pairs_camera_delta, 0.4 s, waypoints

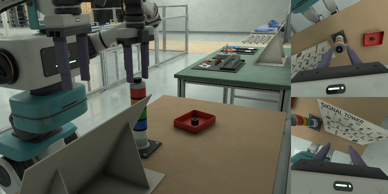R -180 -44 687, 4 94 33, -30 32 -90, 76. L -27 -68 902, 3 94 33, 70 -26 67, 60. Base. Camera 1265, -4 -94 -33

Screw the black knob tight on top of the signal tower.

R: position x=+0 y=+0 z=+0 | L: position x=+2 y=-57 z=+12 rotation rx=+0.0 ry=-0.1 rz=-0.1 | base forward=+0 left=+0 turn_left=+0.0
